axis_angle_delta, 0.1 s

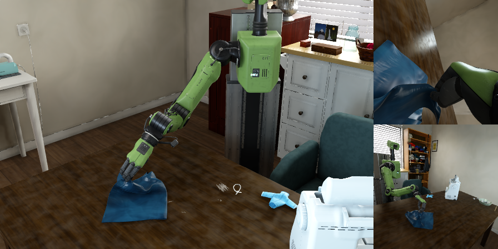R 606 -504 102, -4 -52 -85, 98 -20 8, 0, tips 19 48 121, 15 62 126, 4 53 124, -12 51 122. Camera 1775 -226 857, -90 -5 -42, -5 100 -2

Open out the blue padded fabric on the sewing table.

position: -0.8 2.3 2.2; rotation: -0.44 -0.01 0.90 2.2; thumb: 0.0 2.3 -1.3; index: 0.4 -2.5 -1.0; middle: 0.1 -0.6 -0.3; ring: 0.0 0.0 0.0
